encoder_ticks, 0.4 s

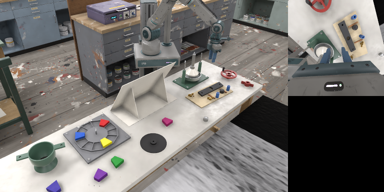R joints -36 27 18 100 -10 54 -40, 388 383 212, 0 -1 -100, 99 14 0, 36. Torso joints 541. Base. Camera 1821 -207 952, -81 7 -58, 9 100 0
1639,2359,2251,3191,1930,2665,1596,36,541,0,0,2048

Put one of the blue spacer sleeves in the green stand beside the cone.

1594,2541,2227,3009,1884,2665,1610,36,541,0,0,2048
